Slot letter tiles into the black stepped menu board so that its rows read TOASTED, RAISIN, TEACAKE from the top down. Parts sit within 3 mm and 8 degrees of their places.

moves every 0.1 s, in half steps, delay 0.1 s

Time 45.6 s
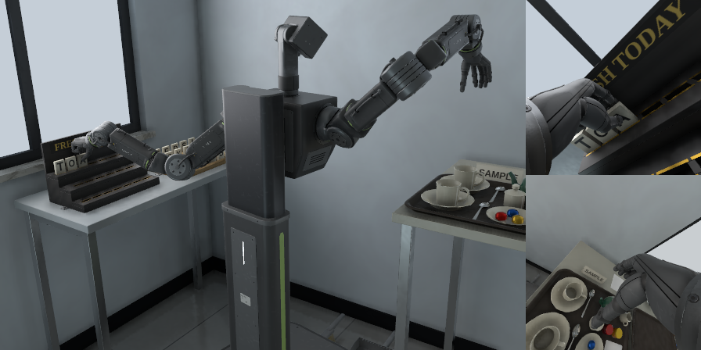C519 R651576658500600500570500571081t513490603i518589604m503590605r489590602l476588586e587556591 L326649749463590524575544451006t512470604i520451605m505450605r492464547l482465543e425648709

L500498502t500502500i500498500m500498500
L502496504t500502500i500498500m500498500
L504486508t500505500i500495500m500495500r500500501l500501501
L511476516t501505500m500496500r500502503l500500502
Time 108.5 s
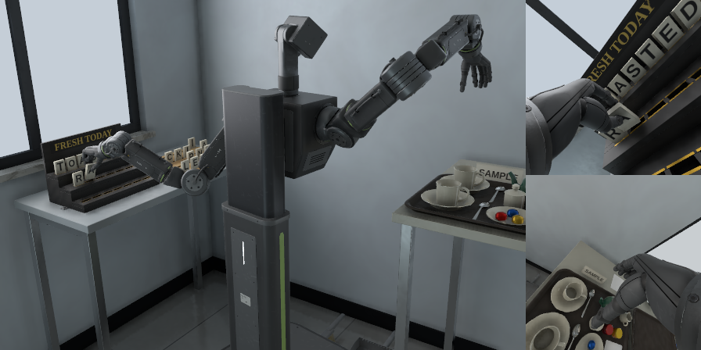C519 R651576658500600500570500571081t513490603i518589604m503590605r489590602l476588586e587556591 L339654733455588517571547447006t512471604i520453605m505452604r492465547l482465543e439659700

L496508512
L506510506
L510510502
L510512502
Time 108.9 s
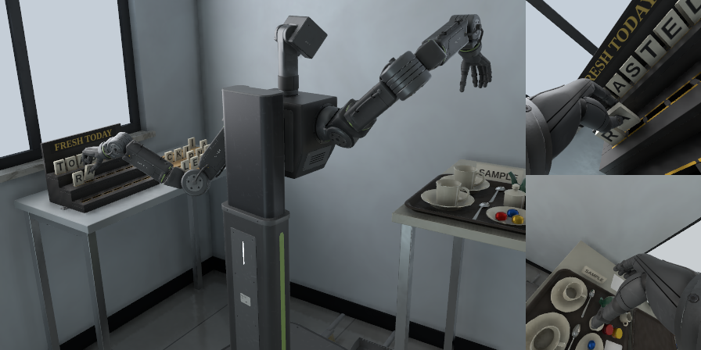C519 R651576658500600500570500571081t513490603i518589604m503590605r489590602l476588586e587556591 L338655734454587516572548450006t512471604i520453605m505452604r492465547l482465543e439660702

L508512502500500498500
L500514502504502494500
L490514500508502490500
L484516501512504486500
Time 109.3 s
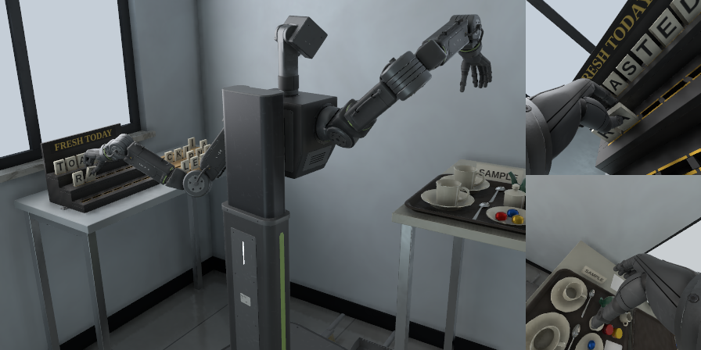C519 R651576658500600500570500571081t513490603i518589604m503590605r489590602l476588586e587556591 L339657734455588517573547450006t512471604i520453605m505452604r492465547l482465543e440661702

L482514501511504484500
L486512500510504488500
hold
hold
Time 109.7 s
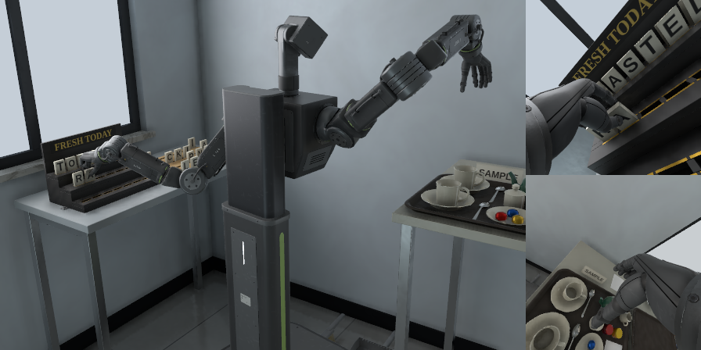C519 R651576658500600500570500571081t513490603i518589604m503590605r489590602l476588586e587556591 L336659734462590523575544451006t512471604i520453605m505451605r492465547l482465543e437659702

hold
hold
Lt502488496i499507498m500504499r500499500
L498500502t501496499i500502500m500501500
Lt500501500i500499500m500499500r500501500
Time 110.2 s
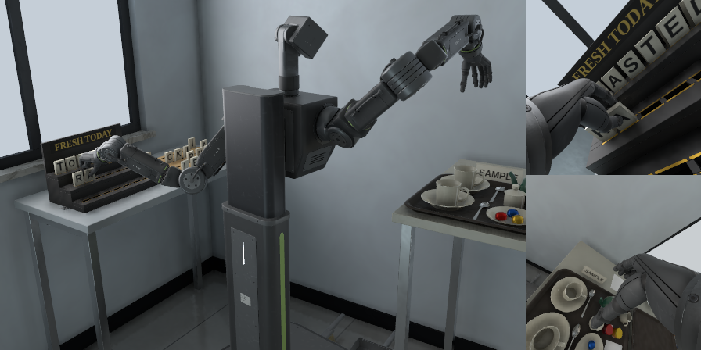C519 R651576658500600500570500571081t513490603i518589604m503590605r489590602l476588586e587556591 L336659734463590524576544451006t512471604i520453605m505451605r492465547l482465543e436658702

Lt500502500r500501500
Lt500502500i499499499m500499499
L500496504t500502500i500498500m500498500
L504488508t500505500i500493500m500495500r500500501l500501501
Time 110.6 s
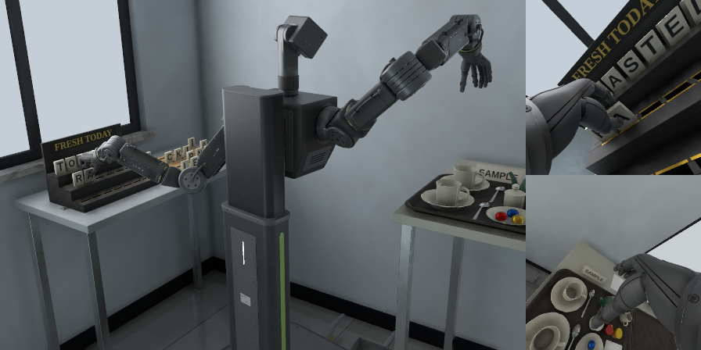C519 R651576658500600500570500571081t513490603i518589604m503590605r489590602l476588586e587556591 L336659734463590524576544451010t512473604i520451606m505450605r492465547l482465543e436658702

L511476516t501505500m500495500r500500503e498502510
L525462535t501503500r500501503l500502504
L542456557r500501506l500501503e506508510
L561466584l501502503e518516505
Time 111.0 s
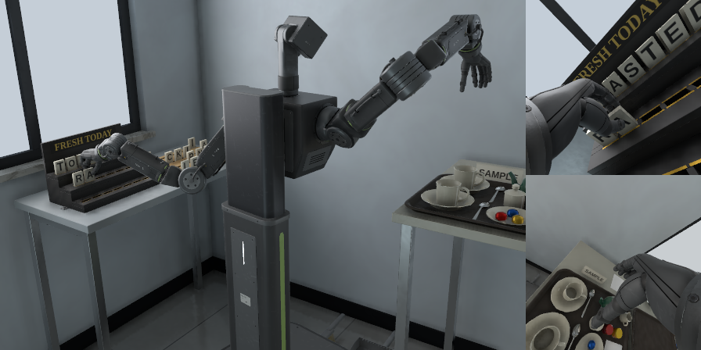C519 R651576658500600500570500571081t513490603i518589604m503590605r489590602l476588586e587556591 L337656736463590524576544451020t512478604i520445606m505445605r492466549l482466544e436659703

L577484601l501500504e529526517
L586498613r500500502l501500503e535536535
L590504619e540540551
L590508621l500500501e542538557
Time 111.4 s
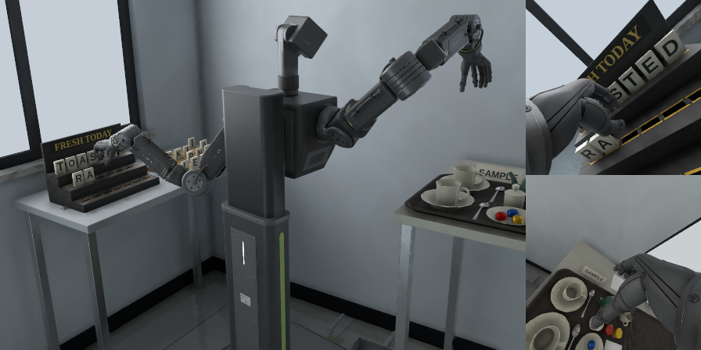C519 R651576658500600500570500571081t513490603i518589604m503590605r489590602l476588586e587556591 L346652748462590523576544452021t512478604i520444606m505444605r492466554l482467549e440662706

L590508621502504500500e542534561
L588510619e544532563
L588510619502504502500
L588510619502504502500
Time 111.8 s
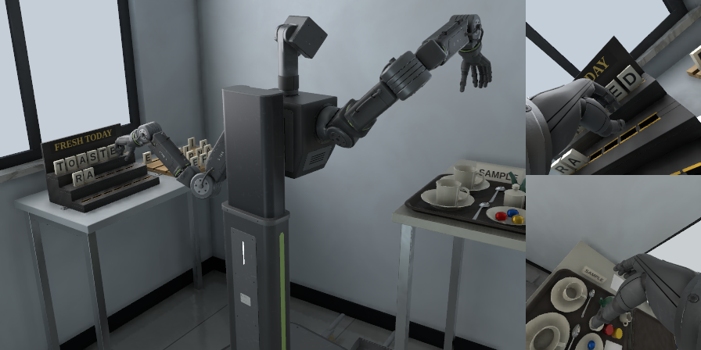C519 R651576658500600500570500571081t513490603i518589604m503590605r489590602l476588586e587556591 L362654769463590524575544451021t512478604i520444606m505444605r492467555l482467550e447668715

L588508621502506502500
L584508621
L580510623502504502500e549512582
L574510628502504502500e551506588
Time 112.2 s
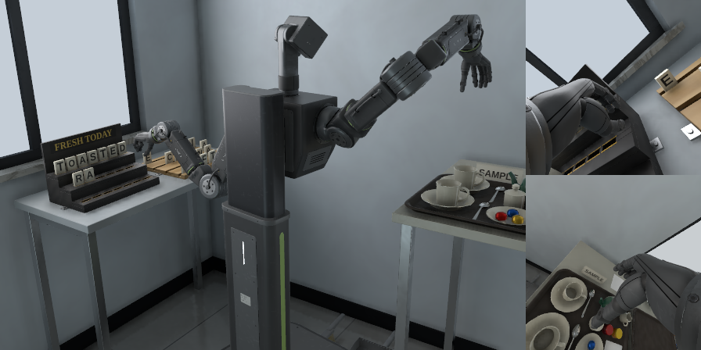C519 R651576658500600500570500571081t513490603i518589604m503590605r489590602l476588586e587556591 L375655786462589525574545450021t512478604i520444606m505444605r492467555l482467550e454672726

L572510630e547502586
L570508632502504500500e541494581
L568508630
L568510630
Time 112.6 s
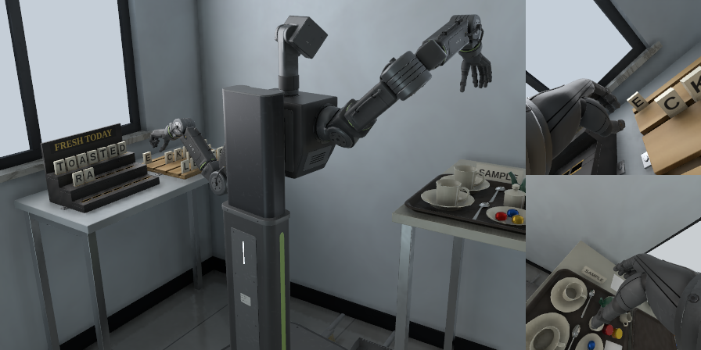C519 R651576659500600500570500571081t513490603i518589604m503590605r489590602l476588586e587556591 L388657809462589526572546449021t512478604i520444606m505444605r492467555l482467550e461672739

L568510630
L568514630
L568516624
L562522610502502502500
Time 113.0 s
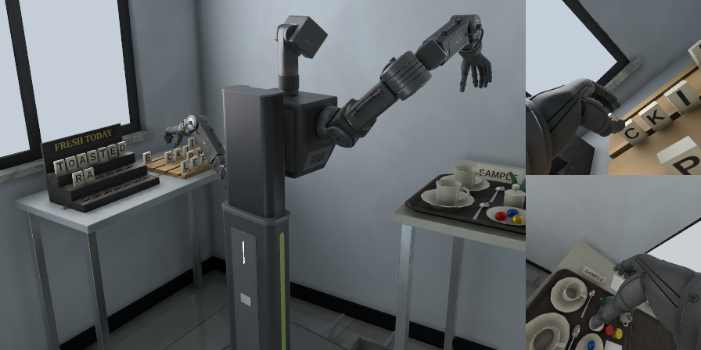C519 R651576659500600500570500571081t513490603i518589604m503590605r489590602l476588586e587556591 L398659827462589527572546449021t512478604i520444606m505444605r492467555l482467550e467669752

L555524592
L540522567
L528518545
L517510523
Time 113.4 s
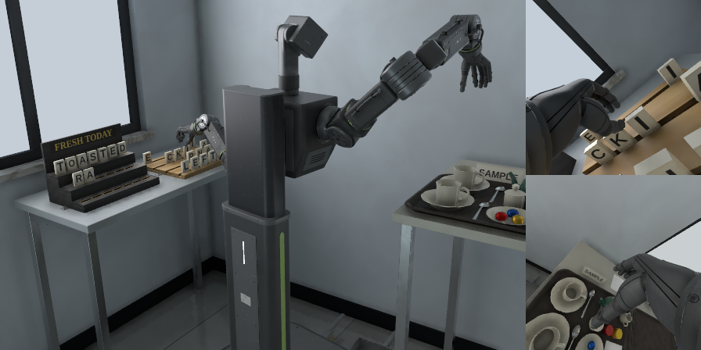C519 R651576659500600500570500571081t513490603i518589604m503590605r489590602l476588586e587556591 L408663846461588527572547449021t512478604i520444606m505444605r492467555l482467550e473666761

L508506512
hold
hold
hold
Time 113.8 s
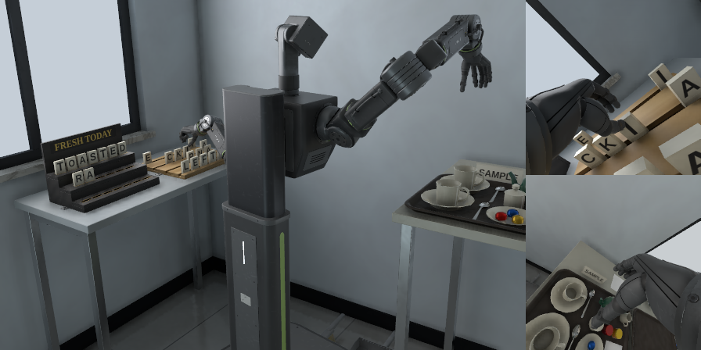C519 R651576659500600500570500571081t513490603i518589604m503590605r489590602l476588586e587556591 L410664849461588528571547448021t512478604i520444606m505444605r492467555l482467550e474665762

hold
L498510496
L498522494t500498501i500504500m500502501
L498534494t500496501i500506500m500504501
L498536496t500495500i500506500
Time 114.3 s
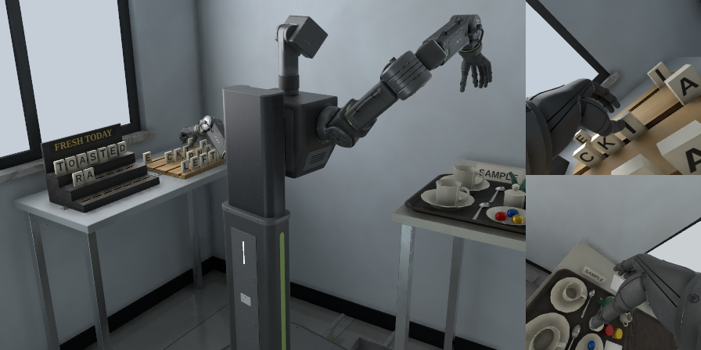C519 R651576659500600500570500571081t513490603i518589604m503590605r489590602l476588586e587556591 L410666849462588528571547448020t512477604i520445606m505444605r492467555l482467550e474666761

L498528498t500493500i500506500m500506500
L498518500t500493500i500506500m500506500
L498510500t500499500i500504500m500506500
Lt501495498i499504498m500502498
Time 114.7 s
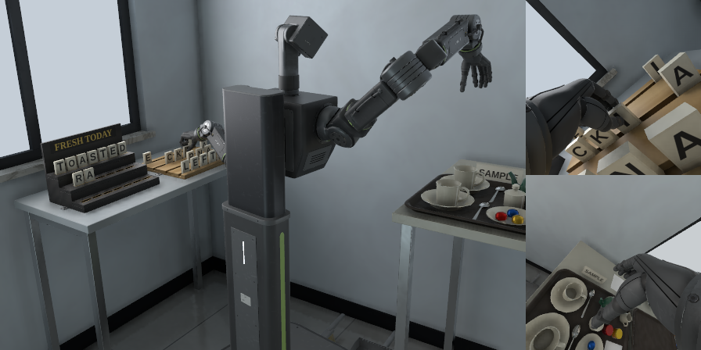C519 R651576659500600500570500571081t513490603i518589604m503590605r489590602l476588586e587556591 L410670849462588528571547448010t512472605i520450606m505449606r492467555l482467550e475667760

Lt501489496i498507497m500504497r500499499l500500499
L498502500t502482493i498508496m500506496r500500497l500500498
L498490500t502482493i498509496m500508496l501500498
L498472498r500500498l501500498
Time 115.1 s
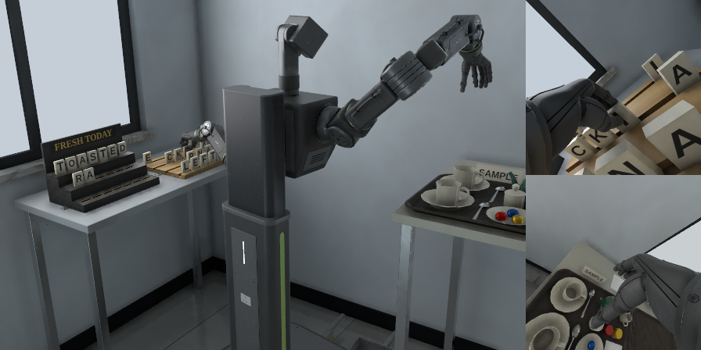C519 R651576659500600500570500571081t513490603i518589604m503590605r489590602l476588586e587556591 L410671849462588528571547448007t512471604i520452606m505451605r492466554l482467549e475667760

L498438498t502484494i499510496r500500498l501500498e487488516
L496410494r500500498
L487398476
L476404451i498508497r500500498l500500498
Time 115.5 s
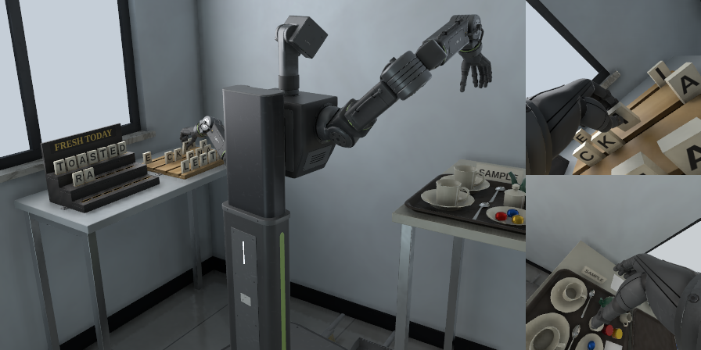C519 R651576659500600500570500571081t513490603i518589604m503590605r489590602l476588586e587556591 L410664848462588528571547448006t512470604i520453605m506451605r492466551l483467547e473665762

L461428417
L448456392
L440478374t503483494r500499498l500499498
L436490366
